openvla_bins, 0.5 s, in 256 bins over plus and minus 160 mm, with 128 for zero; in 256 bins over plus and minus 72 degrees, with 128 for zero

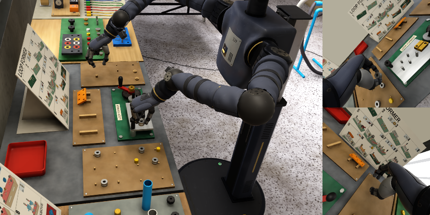R -280 -198 1517, -8 79 60, -93 16 -34, 32, tips 15 24 124, 24 70 125, 7 71 125, -10 40 66, -21 39 60. L -73 48 1219, -7 80 60, 100 9 0, 8, tips 15 -30 124, 15 -61 126, 7 -44 64, -10 -41 57, -22 -41 51. Base. Camera 890, 8 -79 -60

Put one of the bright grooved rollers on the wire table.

128 128 128 128 128 128 86 128 128 128 128 128 128 128 128 128 128 128 128 128 128 128 116 101 188 129 114 118 0 128 128 128 128 128 128 128 128 128 128 127 127 128 128 128 128 128 128
